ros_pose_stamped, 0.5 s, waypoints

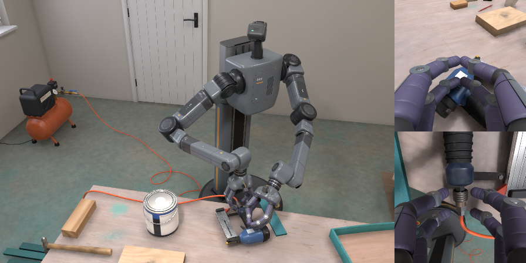R 459 -414 807, 8 -2 -100, -33 -94 0, 38, tips 22 -29 176, 22 28 176, -22 28 176, -22 -28 176. L 640 -492 880, 26 -81 -53, -95 -31 0, 0, tips 22 7 176, 22 -9 176, -22 -8 176, -22 8 176. Camera 1423 -1269 2047, -71 45 -54, 55 84 -1
right_pose: {position: {x: 0.4594, y: -0.4142, z: 0.8072}, orientation: {x: 0.985, y: -0.166, z: 0.042, w: 0.005}}
right_gripper: {position: 0.0380}
right_thumb: {thumb_x: 0.0221, thumb_y: -0.0288, thumb_z: 0.1763}
right_index: {index_x: 0.0221, index_y: 0.0283, index_z: 0.1760}
right_middle: {middle_x: -0.0221, middle_y: 0.0283, middle_z: 0.1760}
right_ring: {ring_x: -0.0221, ring_y: -0.0283, ring_z: 0.1760}
left_pose: {position: {x: 0.6404, y: -0.4920, z: 0.8801}, orientation: {x: 0.708, y: -0.514, z: 0.391, w: 0.285}}
left_gripper: {position: 0.0000}
left_thumb: {thumb_x: 0.0221, thumb_y: 0.0071, thumb_z: 0.1755}
left_index: {index_x: 0.0221, index_y: -0.0086, index_z: 0.1760}
left_middle: {middle_x: -0.0221, middle_y: -0.0077, middle_z: 0.1757}
left_ring: {ring_x: -0.0221, ring_y: 0.0080, ring_z: 0.1757}

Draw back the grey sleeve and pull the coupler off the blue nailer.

right_pose: {position: {x: 0.4596, y: -0.4145, z: 0.8074}, orientation: {x: 0.985, y: -0.166, z: 0.042, w: 0.005}}
right_gripper: {position: 0.0082}
right_thumb: {thumb_x: 0.0221, thumb_y: -0.0028, thumb_z: 0.1713}
right_index: {index_x: 0.0221, index_y: 0.0093, index_z: 0.1710}
right_middle: {middle_x: -0.0221, middle_y: 0.0213, middle_z: 0.1760}
right_ring: {ring_x: -0.0221, ring_y: -0.0213, ring_z: 0.1760}
left_pose: {position: {x: 0.6406, y: -0.4918, z: 0.8806}, orientation: {x: 0.708, y: -0.514, z: 0.391, w: 0.285}}
left_thumb: {thumb_x: 0.0221, thumb_y: 0.0051, thumb_z: 0.1745}
left_index: {index_x: 0.0221, index_y: -0.0047, index_z: 0.1741}
left_middle: {middle_x: -0.0221, middle_y: -0.0047, middle_z: 0.1737}
left_ring: {ring_x: -0.0221, ring_y: 0.0050, ring_z: 0.1737}
